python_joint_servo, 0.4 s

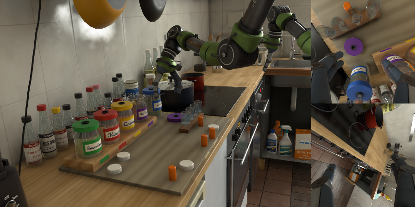R joints 37 -21 141 0 -111 -1, 352 -424 229, 61 -44 -65, 53 -38 76, 126, tips 0 -75 146, 12 74 147, -12 74 147. L joints -25 23 80 -41 -104 -93, 582 67 141, 0 0 -100, 31 95 0, 92, tips 0 56 146, 12 -54 147, -12 -54 147. Torso joints 816. Base. Camera -113 1100 460, 57 -77 -28, -81 -58 -6
right.servo_j([0.653, -0.373, 2.469, 0.004, -1.932, -0.025])
right.gripper.move(0.126)
right.move_thumb(0.000, -0.075, 0.146)
right.move_index(0.012, 0.074, 0.147)
right.move_middle(-0.012, 0.074, 0.147)
left.servo_j([-0.435, 0.410, 1.388, -0.723, -1.817, -1.631])
left.gripper.move(0.092)
left.move_thumb(0.000, 0.056, 0.146)
left.move_index(0.012, -0.054, 0.147)
left.move_middle(-0.012, -0.054, 0.147)
torso.move(0.816)
base.move(0.000, 0.000, 0.000)

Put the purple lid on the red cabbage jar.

left.servo_j([-0.498, 0.474, 1.094, -0.651, -1.824, -1.248])
left.move_thumb(0.000, 0.055, 0.146)
left.move_middle(-0.012, -0.055, 0.147)
